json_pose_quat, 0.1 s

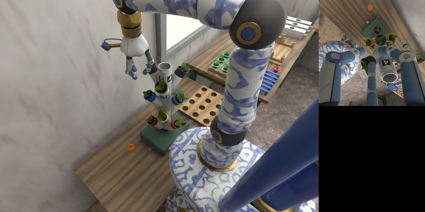R 421 43 552, 0 0 -100, 30 -95 0, 32, tips 0 -24 147, 21 12 147, -20 12 147. Base. Camera 8 379 980, 44 -47 -77, -75 -66 -3
{"arm": {"position": [0.421, 0.043, 0.552], "rotation": [0.001, 0.988, 0.152, 0.002], "gripper": 0.032, "thumb": [0.000, -0.024, 0.147], "index": [0.021, 0.012, 0.147], "middle": [-0.020, 0.012, 0.147]}, "base": [0.000, 0.000, 0.000]}

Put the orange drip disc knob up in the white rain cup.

{"arm": {"position": [0.421, 0.042, 0.552], "middle": [-0.020, 0.012, 0.146]}, "base": [-0.005, 0.022, 0.000]}
